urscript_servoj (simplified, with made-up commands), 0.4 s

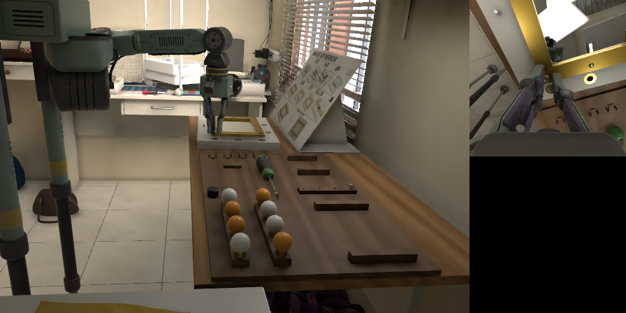R joints -104 98 79 124 78 95 86, 521 260 57, 1 0 -100, 96 -29 0, 12. Torso joints 590. Base. Camera 492 -881 366, 7 94 -33, 100 -6 5
servoj([-1.8164, 1.7060, 1.3759, 2.1567, 1.3556, 1.6520, 1.5074])
rq_move(229)
set_torso([0.590])
set_base([0.000, 0.000, 0.0000])

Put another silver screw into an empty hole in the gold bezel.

servoj([-1.8348, 1.7921, 1.4231, 2.1539, 1.3063, 1.5666, 0.5680])
set_base([0.000, 0.000, -0.0001])
